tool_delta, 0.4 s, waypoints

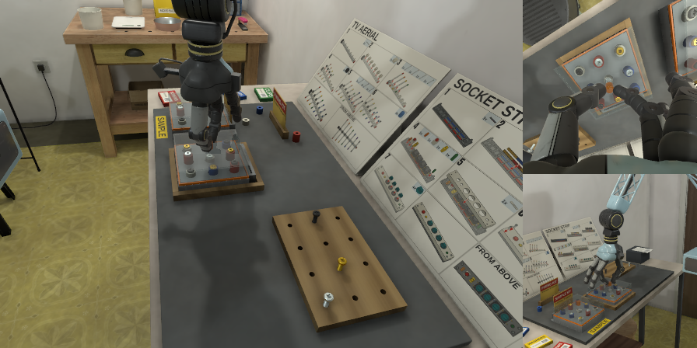R -83 375 597, 1 100 5, 23 -5 97, 11, tips 0 -18 176, 30 100 173, 0 16 178, -30 103 172. Camera 483, 5 61 79, 100 -7 0

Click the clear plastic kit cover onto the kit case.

R500501496500500500489t500506498i500500500m500493498r500498501
